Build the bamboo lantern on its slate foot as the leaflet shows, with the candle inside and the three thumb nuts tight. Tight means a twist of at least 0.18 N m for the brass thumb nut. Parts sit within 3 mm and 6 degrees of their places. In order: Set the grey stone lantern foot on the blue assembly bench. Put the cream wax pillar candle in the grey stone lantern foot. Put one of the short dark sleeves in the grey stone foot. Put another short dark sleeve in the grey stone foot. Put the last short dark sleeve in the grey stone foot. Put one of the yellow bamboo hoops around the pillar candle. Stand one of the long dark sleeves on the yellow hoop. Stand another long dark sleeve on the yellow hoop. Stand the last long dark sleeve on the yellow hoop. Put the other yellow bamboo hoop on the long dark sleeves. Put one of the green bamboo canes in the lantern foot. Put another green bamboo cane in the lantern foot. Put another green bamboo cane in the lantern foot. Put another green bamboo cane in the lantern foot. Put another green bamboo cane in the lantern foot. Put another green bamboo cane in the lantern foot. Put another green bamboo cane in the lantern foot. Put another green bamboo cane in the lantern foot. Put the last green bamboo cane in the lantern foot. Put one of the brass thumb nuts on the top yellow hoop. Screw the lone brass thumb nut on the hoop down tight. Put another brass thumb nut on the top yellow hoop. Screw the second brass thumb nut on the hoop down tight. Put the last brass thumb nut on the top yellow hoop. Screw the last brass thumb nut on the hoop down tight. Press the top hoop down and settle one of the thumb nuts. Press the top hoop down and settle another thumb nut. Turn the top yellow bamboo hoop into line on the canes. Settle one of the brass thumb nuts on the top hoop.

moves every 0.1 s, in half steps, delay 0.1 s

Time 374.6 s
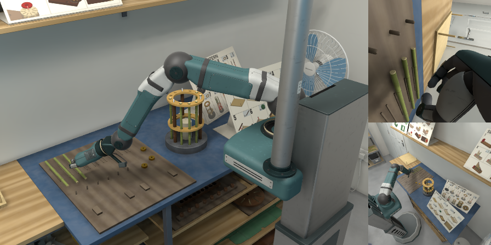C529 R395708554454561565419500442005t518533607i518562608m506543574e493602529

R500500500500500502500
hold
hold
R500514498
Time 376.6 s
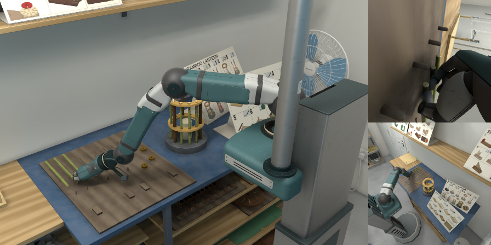C529 R395722554453560565419500442000t517536607i518555609m506543574e491614529

Rt502511492i503489492m500500497
Rt502516490i503486490m500500497
R504500496t502516491m500500497
R508500492t502517490i503485490m500500497
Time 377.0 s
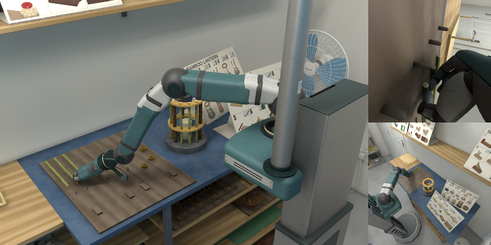C529 R395722554453560565419500442000t518535606i519555608m506544572e491614529

R509500488500498500500m500500497
R511500485m500500497
R513500485500498500500i503484489m500500497
R511500487
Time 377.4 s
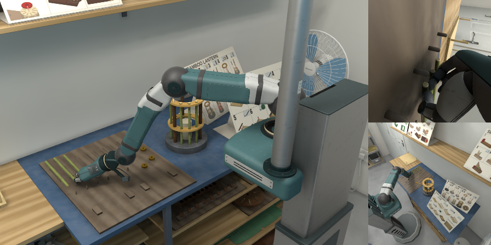C529 R397721551452560564420500441000t517536606i519555608m506544568e491613528

R508500492m500500497
Rt502513493i503487492
R502500500t501504498i501495498m500500501
Rt500499500i500501500
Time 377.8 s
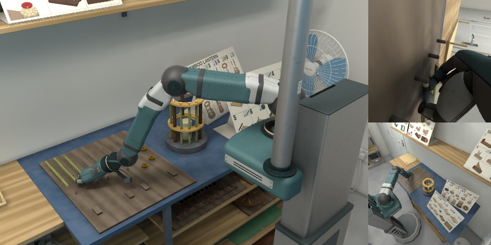C529 R399722549452560564420500440000t517536606i519555608m506544565e491612527

Rt500497500i500504500
Rt500495500i500506500
R500500500
Rt500499500i499504500m500500504
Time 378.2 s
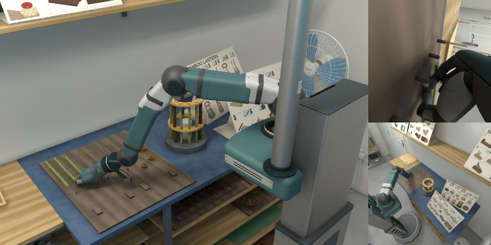C529 R399722549452560564420500440004t517532606i519559608m506544567e491612527

Rm500500505
R500500500i499501499m500500506
R498504500m500500502
R496506500m500500502
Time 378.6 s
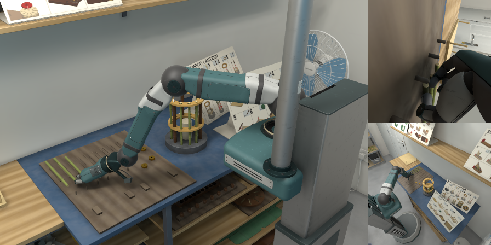C529 R399722549452560564420500440005t517532606i518562608m506543572e491612527

R496506500m500500502
hold
R500502500
Rt501505500i501495500
hold
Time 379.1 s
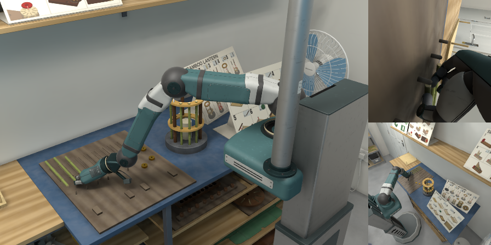C529 R398723549452560564420500440005t517532606i518562608m506543574e491613527

hold
Rt500497500i500495500
Rt500499499i500497499
Rt501506496i501492495m500500498
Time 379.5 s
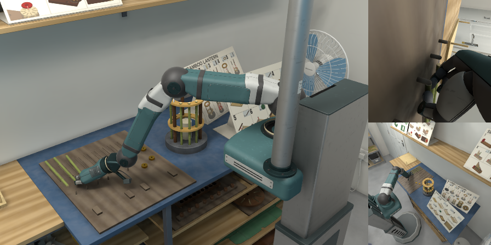C529 R398722549452560564420499440000t517536606i518558608m506543574e491613527

Rt502514492i503488492m500500497
Rt502515492i503487492m500500497
Rt502516491i503485491m500500497
Rm500500497
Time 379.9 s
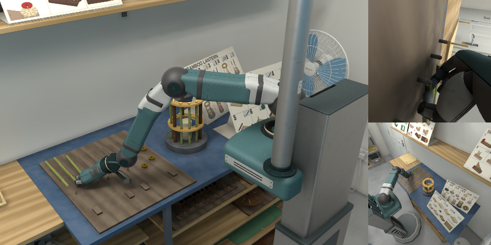C529 R398723549452560564420499440000t517536605i519556607m507543572e491613527

Rm500500497
Rt502516491m500500497
hold
Rm500500497
